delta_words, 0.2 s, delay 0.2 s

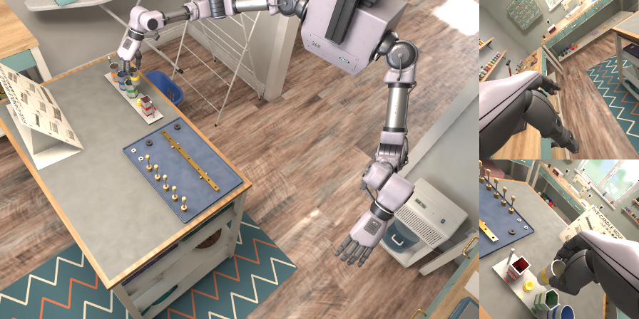R -358 1075 1185, 0 100 0, -55 0 -83, 28, tips 14 26 124, 22 68 125, 5 68 125, -12 43 55, -28 40 51. L 428 1000 413, 0 100 0, 63 0 78, 96, tips 15 12 123, 26 -105 124, 5 -106 125, -16 -106 122, -40 -102 103. Base. Camera 1292, 7 82 57, 100 -9 0

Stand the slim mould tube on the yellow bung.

R right 1 down 55 tipaway 0 close 15t506539483i498478492m500480491r500500500l500500500 L right 0 B500500500
